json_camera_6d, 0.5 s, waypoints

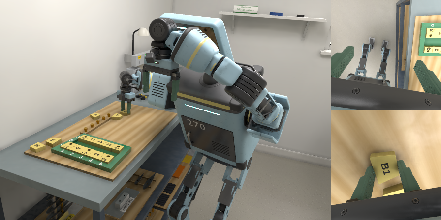R -244 3 1669, -6 93 36, 78 27 -57, 42. L -20 -58 921, -6 93 36, -80 -26 54, 110. Base. Camera 1513, 6 -93 -37
{"right": {"position": [-0.244, 0.003, 1.669], "rotation": [0.626, -0.250, 0.738, 0.777, 0.271, -0.567], "gripper": 0.042}, "left": {"position": [-0.020, -0.058, 0.921], "rotation": [-0.597, 0.259, -0.759, -0.800, -0.264, 0.539], "gripper": 0.110}, "base": [0.000, 0.000, 0.000]}

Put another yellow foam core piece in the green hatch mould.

{"right": {"position": [-0.243, -0.024, 1.655], "rotation": [0.620, -0.252, 0.743, 0.782, 0.269, -0.561], "gripper": 0.037}, "left": {"position": [-0.020, -0.058, 0.921], "rotation": [-0.597, 0.259, -0.759, -0.800, -0.264, 0.539], "gripper": 0.110}, "base": [0.000, 0.000, 0.000]}
